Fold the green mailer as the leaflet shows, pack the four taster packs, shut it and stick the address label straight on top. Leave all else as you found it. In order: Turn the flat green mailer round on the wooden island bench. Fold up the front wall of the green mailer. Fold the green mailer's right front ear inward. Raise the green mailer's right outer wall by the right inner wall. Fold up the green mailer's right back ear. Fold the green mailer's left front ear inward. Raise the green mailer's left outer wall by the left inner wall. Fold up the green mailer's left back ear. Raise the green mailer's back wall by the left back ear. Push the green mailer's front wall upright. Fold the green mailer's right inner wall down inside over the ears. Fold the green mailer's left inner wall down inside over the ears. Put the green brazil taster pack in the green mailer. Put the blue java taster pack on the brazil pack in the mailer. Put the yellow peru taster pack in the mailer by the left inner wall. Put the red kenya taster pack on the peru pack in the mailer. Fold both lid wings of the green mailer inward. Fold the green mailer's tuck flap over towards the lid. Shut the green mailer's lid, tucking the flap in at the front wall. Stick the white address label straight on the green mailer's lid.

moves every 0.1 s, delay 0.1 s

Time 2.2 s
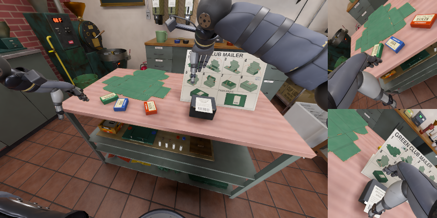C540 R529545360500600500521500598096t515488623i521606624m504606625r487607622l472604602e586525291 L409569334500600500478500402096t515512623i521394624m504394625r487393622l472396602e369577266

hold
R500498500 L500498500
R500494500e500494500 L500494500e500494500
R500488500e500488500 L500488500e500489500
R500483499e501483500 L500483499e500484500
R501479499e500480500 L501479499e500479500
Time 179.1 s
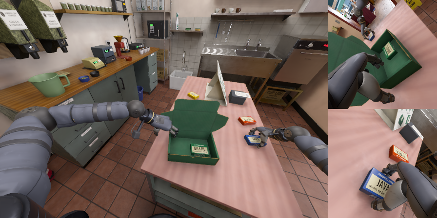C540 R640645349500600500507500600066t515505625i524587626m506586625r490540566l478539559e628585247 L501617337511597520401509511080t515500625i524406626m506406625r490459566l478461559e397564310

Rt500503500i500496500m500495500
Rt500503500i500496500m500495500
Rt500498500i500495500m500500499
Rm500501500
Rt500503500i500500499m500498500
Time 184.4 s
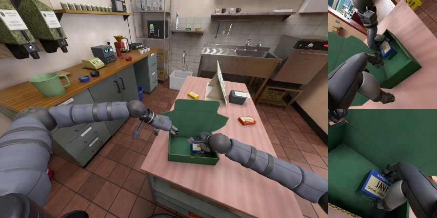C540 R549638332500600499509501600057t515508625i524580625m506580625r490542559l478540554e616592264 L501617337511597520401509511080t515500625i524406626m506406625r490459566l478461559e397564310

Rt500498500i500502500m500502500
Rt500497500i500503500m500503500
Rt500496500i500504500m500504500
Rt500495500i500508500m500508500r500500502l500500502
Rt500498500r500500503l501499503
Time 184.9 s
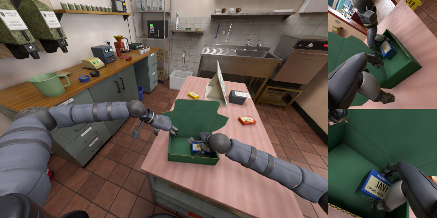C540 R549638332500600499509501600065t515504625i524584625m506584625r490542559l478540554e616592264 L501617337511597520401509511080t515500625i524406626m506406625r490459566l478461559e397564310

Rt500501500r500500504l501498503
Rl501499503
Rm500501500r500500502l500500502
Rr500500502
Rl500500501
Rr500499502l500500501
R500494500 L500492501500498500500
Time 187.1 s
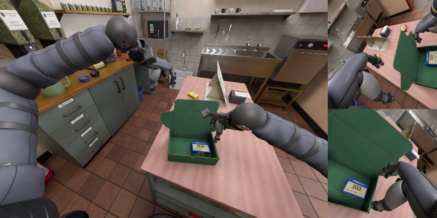C540 R556599327500600499522501598071t515504625i524590625m506590625r490540566l479539559e620575268 L498554349502599511420508440080t515500625i524406626m506406625r490459566l478461559e403533311

L497532510497482499500
L497543510497482499500
L497548511497481499500e503512505
L498549511498481500500e504512506
L498549510498482500500e508515508
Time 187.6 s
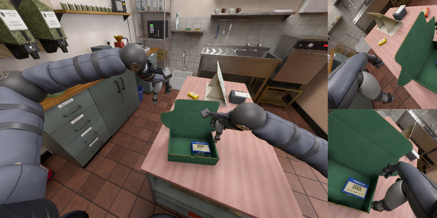C540 R556599327500600499522501598071t515504625i524590625m506590625r490540566l479539559e620574268 L496572354500600506445505416080t515500625i524406626m506406625r490459566l478461559e404537313

L498549509497482499500e508516508
L498545509497483499500
L497538508498485499500
L498526506499490500500
L499512502
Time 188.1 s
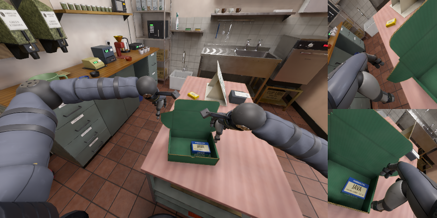C540 R556599327500600499522501598071t515504625i524590625m506590625r490540566l479539559e620574268 L495596359500600501474501403080t515500625i524406626m506406625r490459566l478461559e408545317

L500502500500499500500
hold
hold
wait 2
L500498499
L500497498
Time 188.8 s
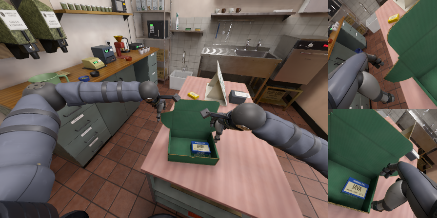C540 R556599327500600499522501598071t515504625i524590625m506590625r490540566l479539559e620574268 L495599359500600500478500402080t515500625i524406626m506406625r490459566l478461559e409547318

hold
hold
hold
R500498500 L499498500
R500493500e500493500 L499493500e500491500
R500485500e500485500 L500485500e500483500
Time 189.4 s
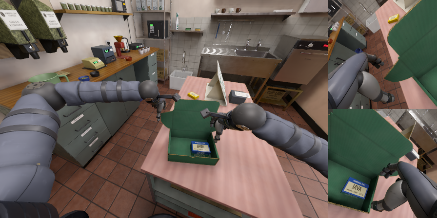C540 R556599327500600499522501598071t515504625i524590625m506590625r490540566l479539559e620574268 L494598359500600500478500402080t515500625i524406626m506406625r490459566l478461559e409547318

R500477499e500479501 L501477500e501479500
R500476499e499479502 L500476499e500480500
R500478500e499480501 L500478499e500480500
R500480500e499480500 L500480500e500480500
R500479500e500479500 L500480500e500479500
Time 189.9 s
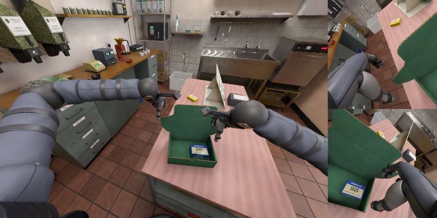C540 R556597327500600499522501598071t515504625i524590625m506590625r490540566l479539559e620574269 L495597359500600500478500402080t515500625i524406626m506406625r490459566l478461559e409545318

R500480500e500480500 L500480500e500480500
R500481500e500480500 L500480500e500481500
R500481500e500481500 L500481500e500481500
R500483500e500482500 L500483500e500482500
R500489500e500485498 L500489500e500485500
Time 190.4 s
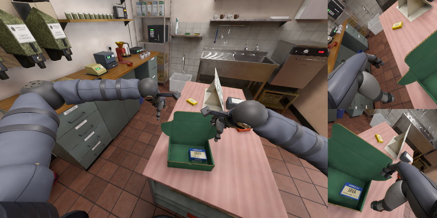C540 R556597327500600499522501598071t515504625i524590625m506590625r490540566l479539559e620574269 L495597359500600500478500402080t515500625i524406626m506406625r490459566l478461559e409545318

hold
hold
hold
hold
hold
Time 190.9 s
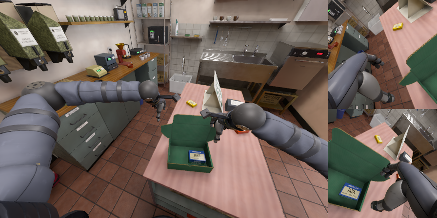C540 R556599327500600499522501598071t515504625i524590625m506590625r490540566l479539559e620575268 L495599359500600500478500402080t515500625i524406626m506406625r490459566l478461559e409546318

R500499499 B499500502
B497500508
B493500518
L499499499 B488500530
R497499499 L497499498 B483499540
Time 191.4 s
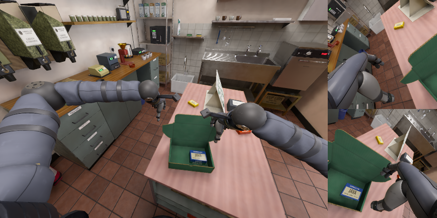C540 R556599327499600499522501598071t515504625i524590625m506590625r490540566l479539559e620574267 L494599359500600500478500402080t515500625i524406626m506406625r490459566l478461559e409546317

B479499550
B476499557
L499499499 B473499563
R500499500 B471498570
B469498576
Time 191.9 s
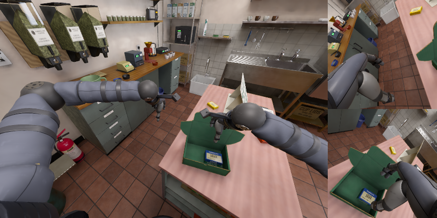C540 R556599327500600499522501598071t515504625i524590625m506590625r490540566l479539559e620575268 L494599359500600500478500402080t515500625i524406626m506406625r490459566l478461559e409546317

L499499499500499500500 B468498578
B467498578
L500499499 B467497580
R501500499 B467497578
B469498574
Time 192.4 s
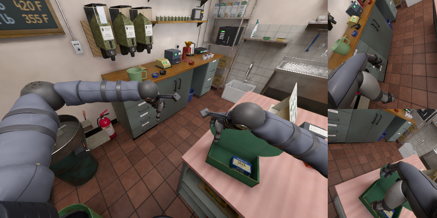C540 R556599328500600499522501598071t515504625i524590625m506590625r490540566l479539559e620574268 L494599359500600500479500402080t515500625i524406626m506406625r490459566l478461559e409546317

B471498568
L502500500 B473498564
B476498557
B480499547
R502500500 L502500500 B484499538
